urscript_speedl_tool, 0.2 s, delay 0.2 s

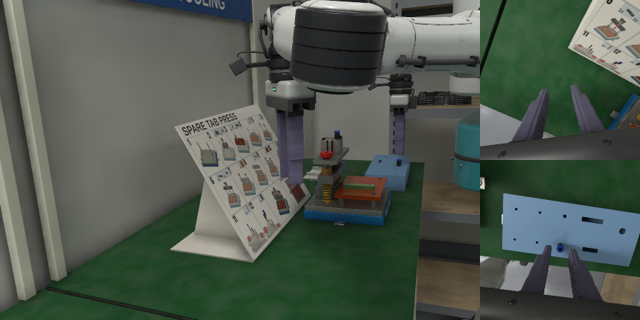R 468 272 1252, 0 100 -1, 41 1 91, 30. L 80 193 730, 0 100 0, -20 0 98, 39. Base. Camera 370, -1 22 98, 100 6 0

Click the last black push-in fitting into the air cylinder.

speedl(in_tool([-0.001, 0.000, 0.053, -0.04, 0.01, 0.00]), a=5) # right
rq_move(196) # right
speedl(in_tool([0.000, 0.000, 0.000, 0.00, 0.00, 0.00]), a=5) # left
rq_move(178) # left
set_base([0.000, 0.000, 0.00])
